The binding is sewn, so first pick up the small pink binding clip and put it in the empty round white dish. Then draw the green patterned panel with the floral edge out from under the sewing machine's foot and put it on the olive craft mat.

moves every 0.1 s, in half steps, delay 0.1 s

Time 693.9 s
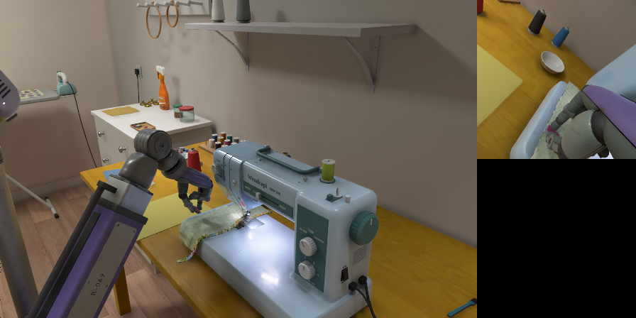C520 R468614475497600497581504558000t516541620i516561622m507534578r492528567l483530558e440581441

R466484584503520495500m500499496r500500497l500501499
R479486567505518495500m500499496r500500497
R488490541504512497500m500499496
R496494519m500500496
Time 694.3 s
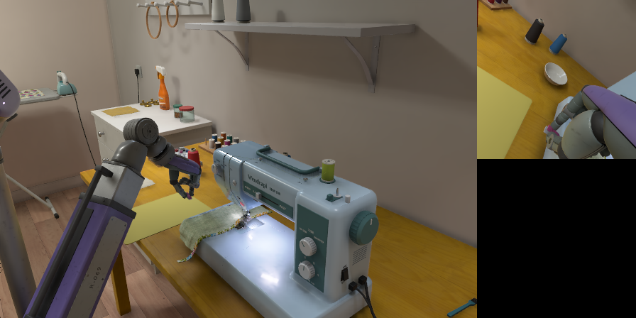C520 R462612490500600499588501548000t515541620i516561622m507533573r492528565l483531557e432579456

hold
hold
hold
R500498498
R500490498e500490498
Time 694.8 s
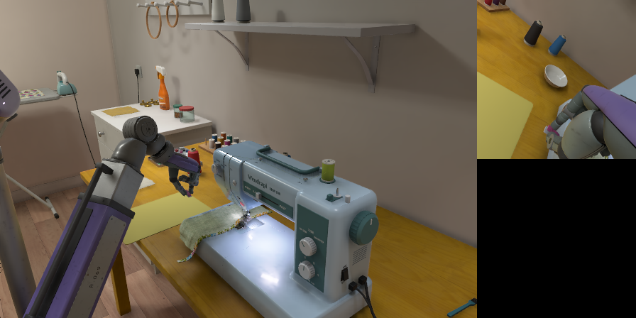C520 R461611491500600500589500546000t515541620i516561622m507533570r492528564l483531556e431578459

R500474498e500474498
R500454498e500456500
R500442498e498444502
R500438498t501504498e500440500
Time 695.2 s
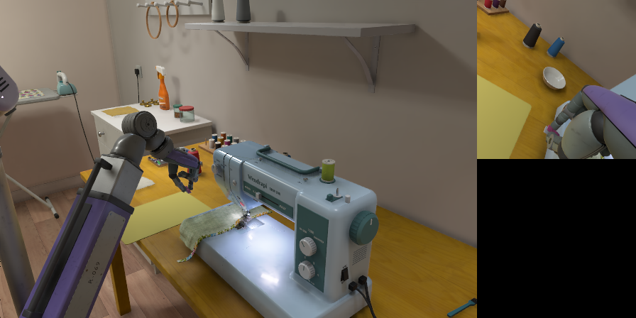C520 R461607491500600500589500547000t515541620i516561622m507533570r492528564l483531556e431574458

R500444498e498446502
R502452498e500454502
R502464500t501504499e500464500
R502478500e500478502
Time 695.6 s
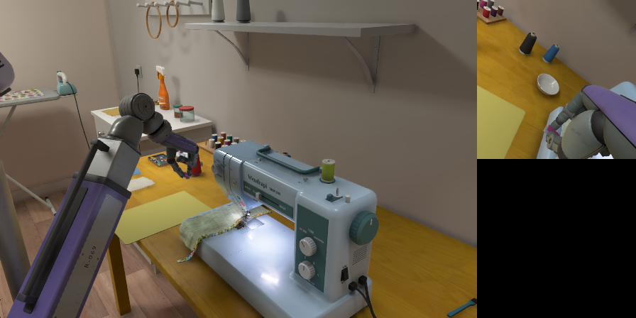C520 R461596491500600500589500546000t516542620i516561622m507533570r492528564l483531556e431563458

R500492498
hold
hold
hold
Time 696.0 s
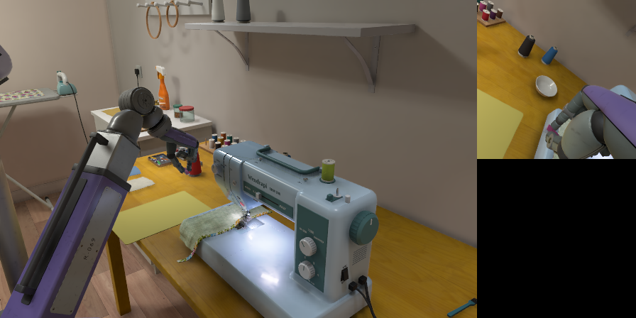C520 R461594491500600500589500547000t516542620i516561622m507533570r492528564l483531556e431561458

hold
R512504510500506498500
R527512521502512498500
R547524542502520498500
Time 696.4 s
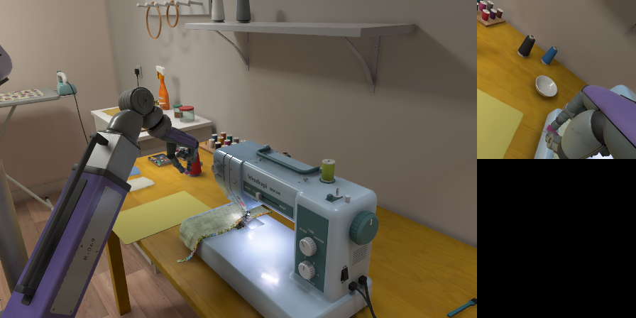C520 R462594492500600500589500546000t516542620i516561622m507533570r492528564l483531556e431561459

R564532556501526496500t500504498
R575538569501532496500
R580542572501534494500
R584544573501536494500t499496503i499507501m499504517r499503514l499501514
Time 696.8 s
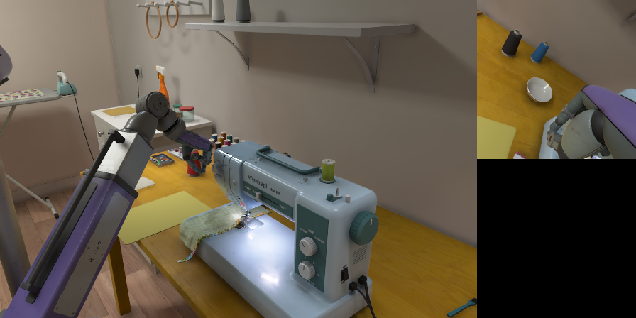C520 R472600501502600500595498531000t516545619i517558621m507533570r492528564l483531556e438565471

R584544575503536493500t499497503i499505501
R586544574503536493500t499499503i499505501
R584546573503534493500t499503501
R586554562501530496500t499503500i499500500
